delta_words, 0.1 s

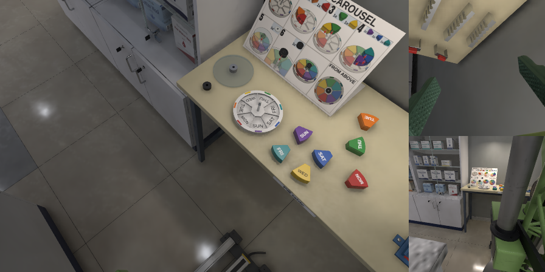R 569 510 184, 60 79 13, -10 -8 99, 104. Base. Camera 1596, -3 90 44, 100 3 0

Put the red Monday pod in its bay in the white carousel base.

R left 2 up 2 tipaway 0 B467501543
